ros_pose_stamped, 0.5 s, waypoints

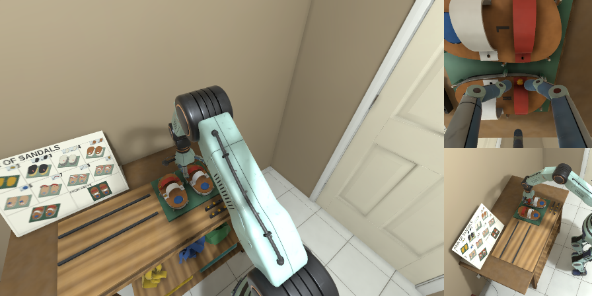R 514 -230 73, 1 -1 -100, 66 -75 1, 80, tips 0 -21 146, 18 10 146, -88 51 135. Base. Camera 24 142 737, 46 -61 -65, -80 -60 0
pose: {position: {x: 0.5143, y: -0.2300, z: 0.0732}, orientation: {x: 0.937, y: 0.351, z: 0.002, w: 0.004}}
gripper: {position: 0.0804}
thumb: {thumb_x: 0.0000, thumb_y: -0.0213, thumb_z: 0.1463}
index: {index_x: 0.0184, index_y: 0.0104, index_z: 0.1462}
middle: {middle_x: -0.0883, middle_y: 0.0514, middle_z: 0.1351}
base: {forward: 0.0000, left: 0.0000, turn_left: 0.000}

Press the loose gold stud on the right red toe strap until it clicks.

pose: {position: {x: 0.5004, y: -0.2293, z: 0.0639}, orientation: {x: 0.937, y: 0.351, z: 0.000, w: 0.001}}
gripper: {position: 0.0806}
index: {index_x: 0.0186, index_y: 0.0104, index_z: 0.1462}
middle: {middle_x: -0.0885, middle_y: 0.0516, middle_z: 0.1348}
base: {forward: 0.0001, left: 0.0002, turn_left: 0.000}
